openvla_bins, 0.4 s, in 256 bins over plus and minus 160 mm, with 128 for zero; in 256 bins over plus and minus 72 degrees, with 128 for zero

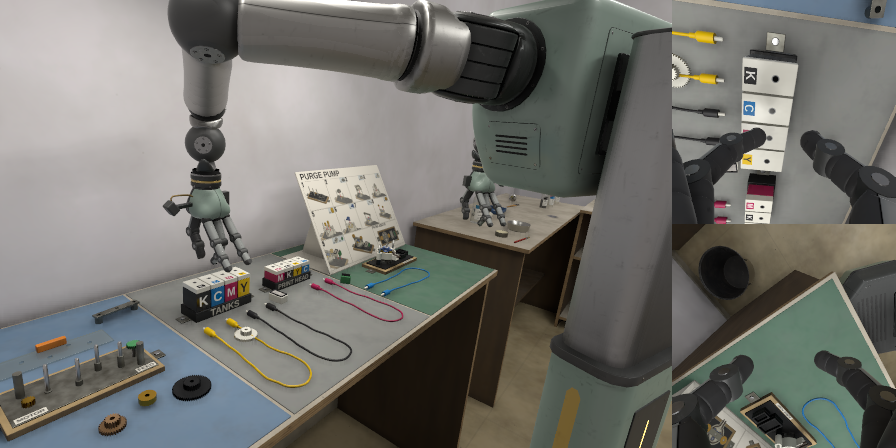R 431 -20 1264, -8 96 27, 34 28 -90, 50, tips 0 -35 145, 23 103 129, 0 33 147, -23 101 131. L -274 65 859, -7 96 28, -80 -22 56, 28, tips 0 23 144, 23 -96 135, 0 -22 146, -23 -100 131. Base. Camera 427, 7 -96 -26

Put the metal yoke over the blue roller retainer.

128 128 128 128 128 128 101 128 128 128 128 128 128 128 128 128 128 128 128 55 130 99 129 123 126 56 128 128 128 128 128 128 128 128 128 128 128 128 128 128 128
